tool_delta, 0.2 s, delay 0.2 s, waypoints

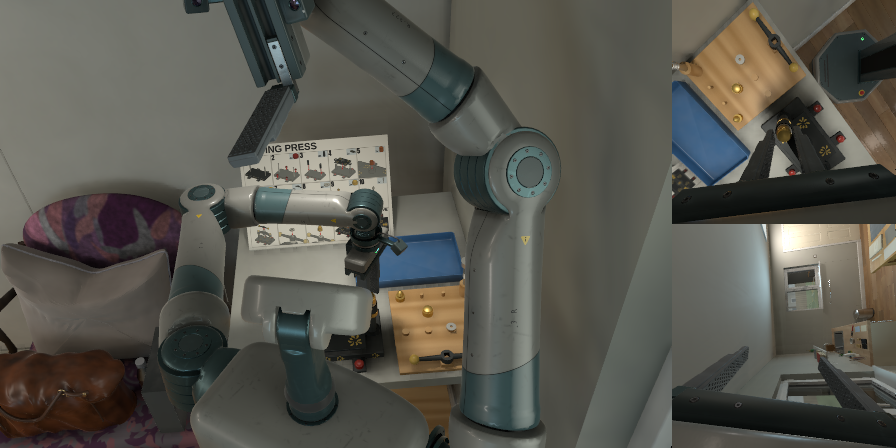R -106 216 422, -15 -9 -98, 22 97 -12, 128. L -4 1108 1006, 0 100 0, -47 0 -89, 35. Base. Camera 2119, -5 66 75, 100 7 0

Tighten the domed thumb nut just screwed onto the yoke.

R500500500499499500500 L500499500500500524465 B500500500
